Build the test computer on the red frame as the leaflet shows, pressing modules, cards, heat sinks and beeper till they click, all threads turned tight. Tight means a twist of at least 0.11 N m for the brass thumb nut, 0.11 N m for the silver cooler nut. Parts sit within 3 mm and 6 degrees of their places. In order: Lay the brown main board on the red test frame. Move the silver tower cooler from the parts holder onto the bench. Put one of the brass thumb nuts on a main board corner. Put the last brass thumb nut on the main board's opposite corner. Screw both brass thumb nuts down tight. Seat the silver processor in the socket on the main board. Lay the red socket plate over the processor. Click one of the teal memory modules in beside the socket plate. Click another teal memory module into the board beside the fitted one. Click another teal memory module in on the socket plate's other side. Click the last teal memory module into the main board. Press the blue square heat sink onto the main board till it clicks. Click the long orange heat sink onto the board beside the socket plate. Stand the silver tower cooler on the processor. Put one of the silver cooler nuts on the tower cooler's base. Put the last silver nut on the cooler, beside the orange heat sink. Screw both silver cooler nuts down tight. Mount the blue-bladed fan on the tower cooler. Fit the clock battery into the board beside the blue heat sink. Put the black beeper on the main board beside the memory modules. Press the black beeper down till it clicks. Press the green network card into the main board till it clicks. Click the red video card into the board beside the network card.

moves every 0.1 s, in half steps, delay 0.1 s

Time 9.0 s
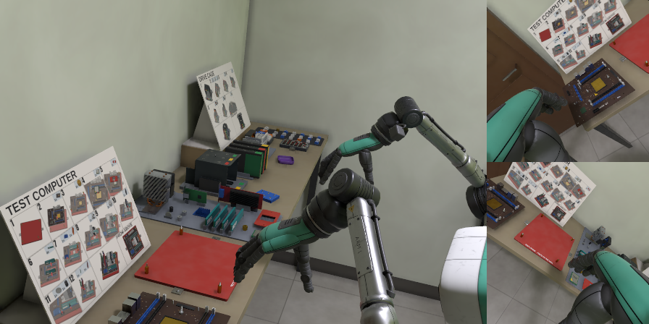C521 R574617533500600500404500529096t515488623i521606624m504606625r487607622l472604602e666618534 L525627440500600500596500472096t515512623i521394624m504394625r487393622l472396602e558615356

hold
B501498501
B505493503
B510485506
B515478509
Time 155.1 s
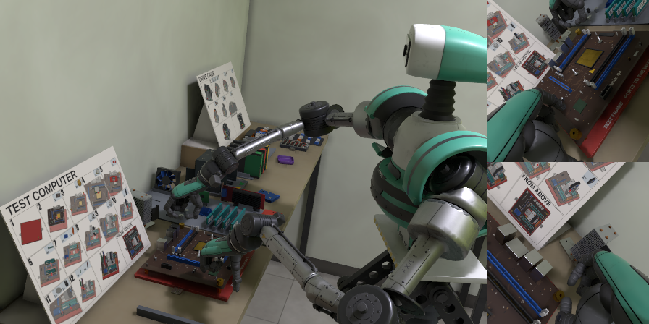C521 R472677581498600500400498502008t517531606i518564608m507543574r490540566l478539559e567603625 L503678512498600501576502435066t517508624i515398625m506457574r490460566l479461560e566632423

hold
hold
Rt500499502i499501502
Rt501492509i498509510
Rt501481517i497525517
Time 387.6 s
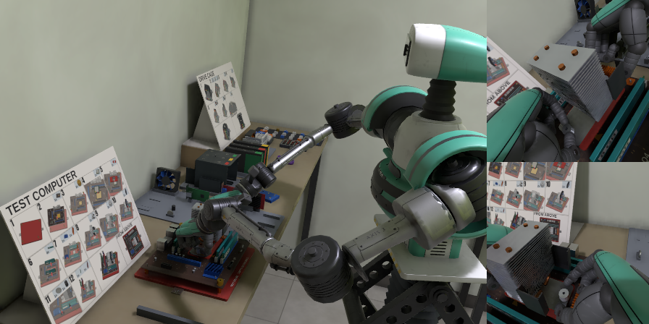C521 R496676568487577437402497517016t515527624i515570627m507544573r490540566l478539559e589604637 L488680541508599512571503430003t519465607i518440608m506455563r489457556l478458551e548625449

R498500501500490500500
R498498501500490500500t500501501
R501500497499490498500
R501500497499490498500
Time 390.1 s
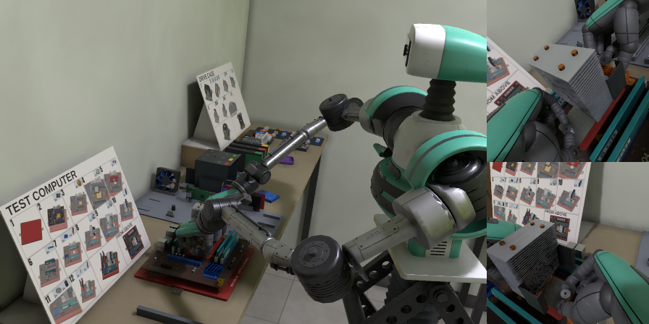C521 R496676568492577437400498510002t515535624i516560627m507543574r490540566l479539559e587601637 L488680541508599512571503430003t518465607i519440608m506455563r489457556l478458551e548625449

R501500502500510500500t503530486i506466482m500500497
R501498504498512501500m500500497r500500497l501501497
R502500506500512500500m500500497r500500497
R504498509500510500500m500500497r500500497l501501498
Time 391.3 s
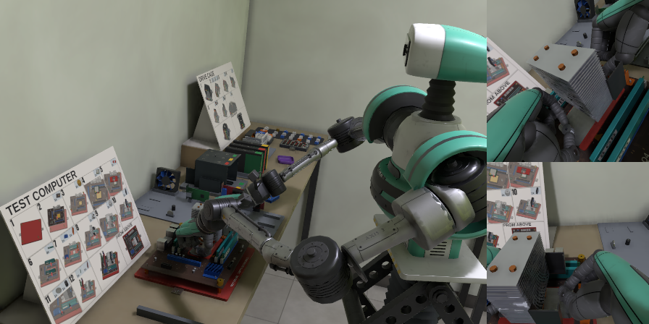C521 R495675568462576448417496555000t523549620i517551624m507544564r490541556l478541551e595616634 L488680541507599511571503430003t518465607i518440608m506455563r489457556l478458551e548625449

Rt492489504i499504501m500501501r499501502l500500501
Rt491494504m500499511r500499510l501498508
hold
hold
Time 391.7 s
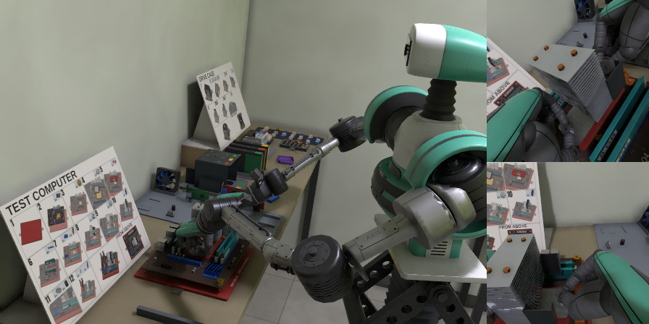C521 R496675568462576448417496555000t523546622i517553625m507543570r490541562l479540556e595615635 L488680541507599512571503430003t518465607i518440608m506455563r489457556l478458551e548625449

Rt492496501i500498499
R498500501500500500500t493496500m500500498r500500498l500500499 L498500501
Rm500500497r500500497l500500498
R498502497t493495501i500497500m500500497r500500497l500500497
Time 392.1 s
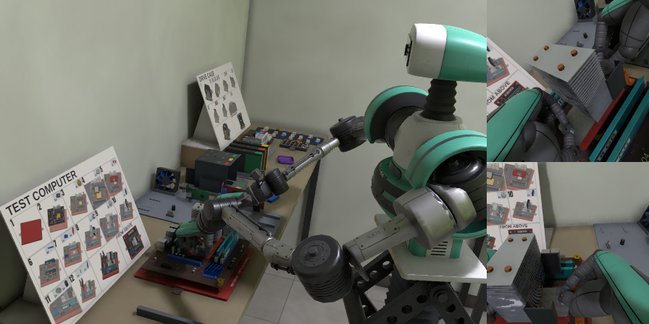C521 R496675569462577448417496555000t522547621i516555625m507543572r490540564l479539558e595615635 L488680542508599511571503430003t518466607i518440608m506455563r489457556l478458551e548625449

Rm500500497r500500497
Ri500497499m500500497l500501498
hold
R501496497t497494501i500501499m500500501r500500501l500500501
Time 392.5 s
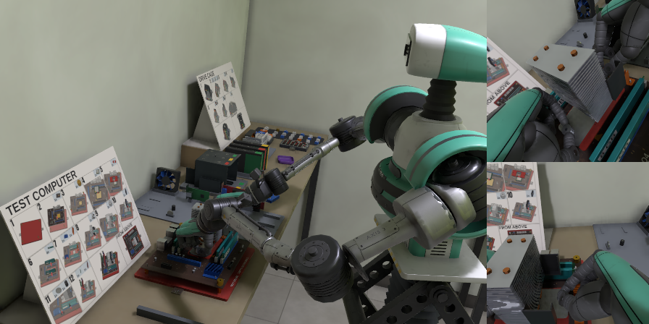C521 R495674569462576448417496555000t519544622i516555626m507543569r490540562l479540555e595615635 L488680542507599511571503430003t518466607i518440608m506455563r489457556l478458551e548625449

R501492497499494498500t496487502i499507500m500499503r500500502
R499492496501478497500t497485502i499510500m499500505r500501503l500500503
R496494498501464497500t498489501m500500502r500500502l500500502
R497494499501456497500m500501502r500500502l500500502
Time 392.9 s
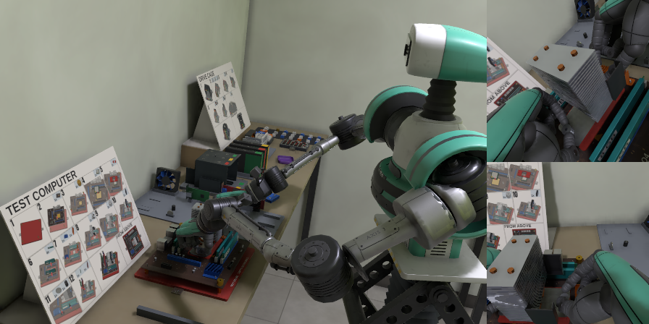C521 R496673568469577444411498546006t515531624i515562625m506543573r490541564l478540558e595611636 L488680542507599512571503430003t518466607i518440608m506455563r489457556l478458551e548625449

R496494501499454498500
R495494503498462501500r500500501
R495494503499480503500
R498498501500494500500t500501500
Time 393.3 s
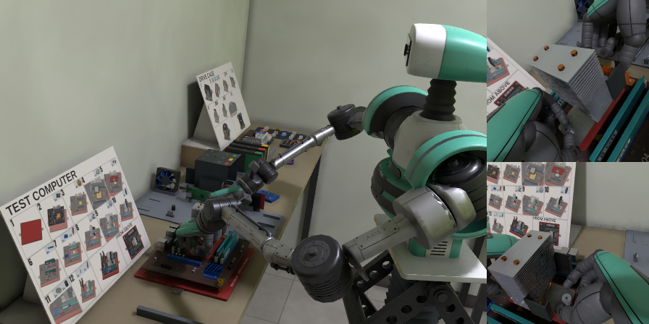C521 R496672568487577437402498518012t515528624i515565626m507544574r490541566l478540559e591605638 L488680542508599512571503430003t518466607i518440608m506455563r489457556l478458551e548625449

R500500500
hold
hold
L503502501500466500500
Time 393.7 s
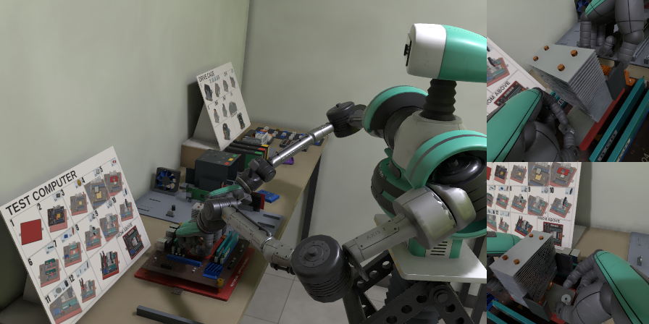C521 R496672568488577437401498517011t515529624i515565626m507544574r490541566l478540559e591605638 L488680542507599512571503430003t518466607i518440608m506455563r489457556l478458551e548625449

L504502502497432499500
L503502501500420500500
L503502501500420500500t504478486
L502502499500430500500
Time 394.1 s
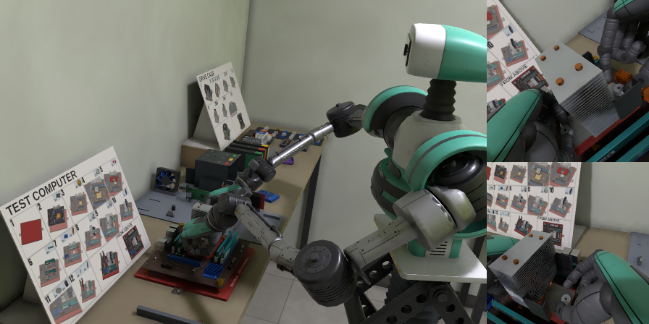C521 R496672568488577437402498517011t515529624i515565626m507544574r490541566l478540559e591605638 L488680542501599514595503469003t513465606i518440608m506455563r489457556l478458551e552631454

L502502499500444500500
L502502499500466500500t509478487
hold
hold
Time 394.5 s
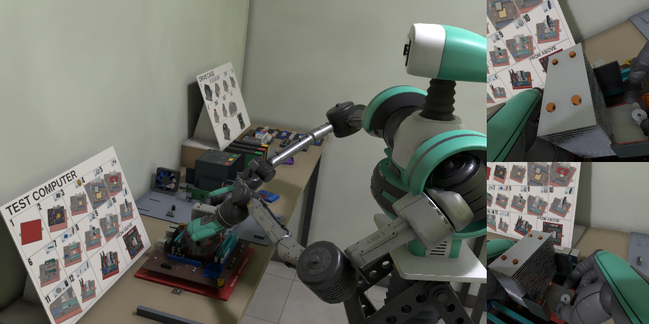C521 R496672568488577437402498517011t515529624i515565626m507544574r490541566l478540559e591605638 L488680542496599514600504502002t511465606i519440608m506455563r489457556l478458551e554634460

L501502497499504498500t508483491i503518488
L501502497499512498500t503494497i501507496
L501502497500540500500t499500500i500499500
L500502500500572500500t499501500e485478450
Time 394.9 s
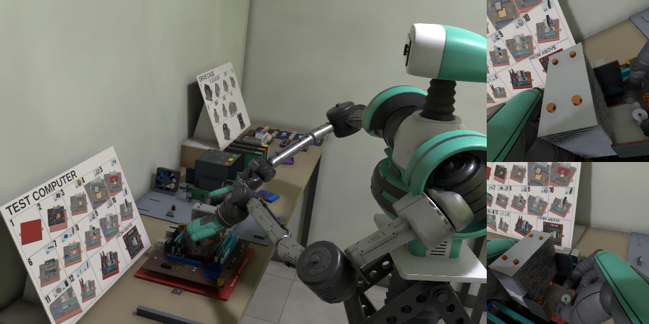C521 R496672568488577437401498517011t515529624i515565626m507544574r490541566l478540559e591605638 L488680542498599514600503495003t512465606i519440608m506455563r489457556l478458551e553633457

L500500500500586500500t499502500i500498500
L497498499500584500500t500502500i500498500
L497498499502564499500
L498496501503542501500
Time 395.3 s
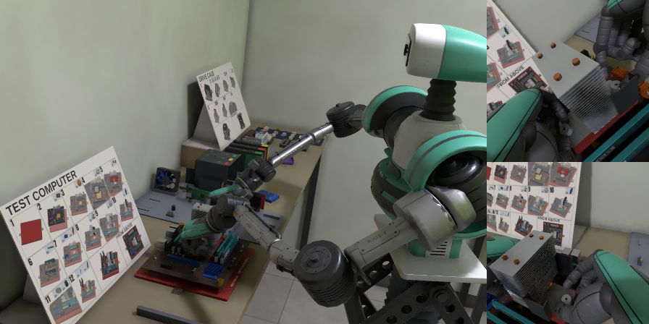C521 R496672567488577437402498517011t515529624i515565626m507544574r490541566l478540559e591605638 L488680542506599511580502440006t511468606i519437608m506455563r489457556l478458551e549627450

L501496502503522501500t503501500i499500500m500501505r500501502l500502504
Lt504501500m500501506r500502506l500501503
Lm500500506
L500500500500500500500t503500500m500500505r500501504l501500502
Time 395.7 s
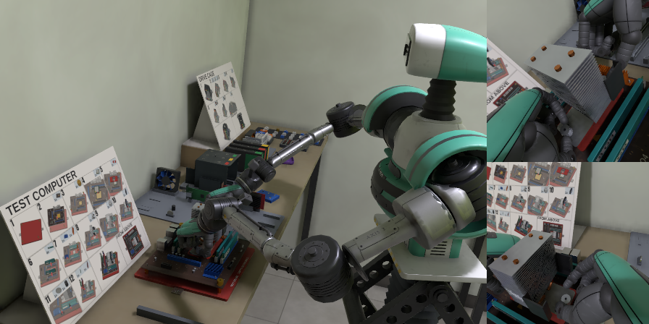C521 R496672568488577437402498517011t515529624i515565626m507544574r490541566l478540559e591605638 L488680542507599511571503430007t515469606i518437608m506456568r490459561l478459554e548626449

Lm500501505r500500504
Lt502500500r501501503l501502503
Lm500500502r500500502l501501504
Lr500500502l501501503
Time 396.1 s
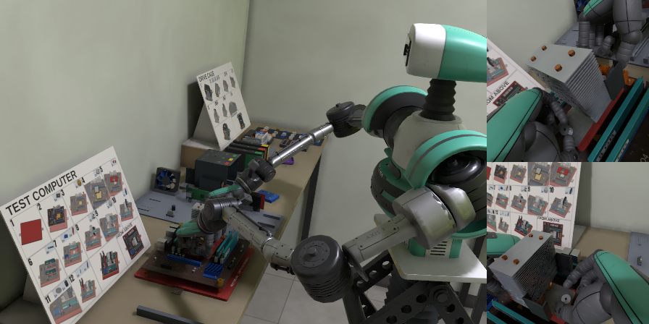C521 R496672568488577437402498517011t515529624i515565626m507544574r490541566l478540559e591605638 L488680542507599511571503430007t517469606i518437608m506457573r490460565l479461557e548626449

L501500502m500499501l500500502
Lm500500501l500500501
hold
hold
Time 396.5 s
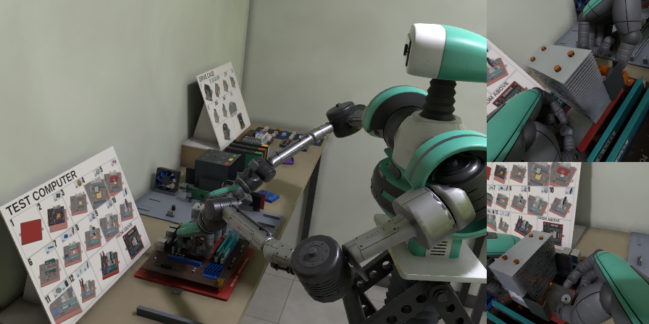C521 R496672568488577437402498517011t515529624i515565626m507544574r490541566l478540559e591605638 L488680542507599511571503430007t517469606i518437608m506457574r490460566l479461559e548626450

Lt500495500i500506499
hold
Lt501499500
Lt501497498i501504498
Lt502489493i503511493m500500497r500500497l500500498
Lt502481489i504518488l501500497
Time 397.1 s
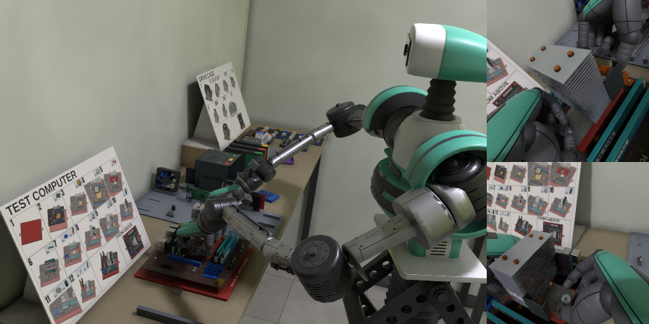C521 R496672568488577437402498517011t515529624i515565626m507544574r490541566l478540559e591605638 L488680542507599511571503430003t518467606i519440608m506457573r490460566l479461559e548626450

L502498499500482500500t502479488i503519487m500500497r500500497
L502496496500450500500t502480489i503519488m500500497r500500497l501499497
L501496494500428500500t503482490i503517489m500500497r500500497
L498498494500418500500t503485491i502516490m500500497r500500497l500500498e515524529
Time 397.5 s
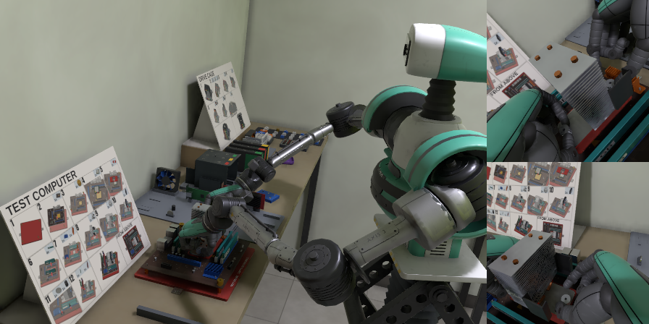C521 R496672568488577437402498517011t515529624i515565626m507544574r490541566l478540559e591605638 L488680542504599513589503455002t516466606i518440609m506457569r490460561l479460555e551629451

L500498493500424500500t504483489i504518488m500500497r500500497l500500498
L501498494498436501500t504484490i503517489m500500497l500500498
L499498496498456501500t504488493i501514491m500500497r500499497l500499498
L501498494500478500500t504485492i503516490m500500497l500499498
